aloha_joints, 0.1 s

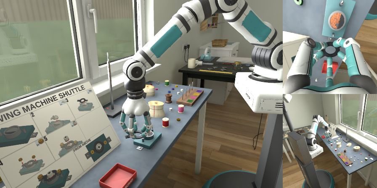R joints -28 44 85 0 50 -91, 601 289 87, 0 0 -100, -48 87 0, 44, tips 0 -25 145, 28 -10 146, 20 26 146, -19 26 146, -27 -10 146. Torso joints 637. Base. Camera 432 965 506, 20 -92 -35, -98 -20 -3
[-0.488, 0.776, 1.490, 0.003, 0.874, -1.589, 0.28, 0.000, -0.025, 0.145, 0.028, -0.010, 0.146, 0.020, 0.026, 0.146, -0.019, 0.026, 0.146, -0.027, -0.010, 0.146, 0.637, 0.000, 0.000, 0.000]

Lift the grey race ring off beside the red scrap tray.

[-0.526, 0.857, 1.352, 0.011, 0.927, -1.182, 0.18, 0.000, -0.022, 0.144, 0.017, -0.006, 0.142, 0.013, 0.018, 0.142, -0.013, 0.018, 0.142, -0.016, -0.005, 0.142, 0.637, 0.000, 0.000, 0.000]
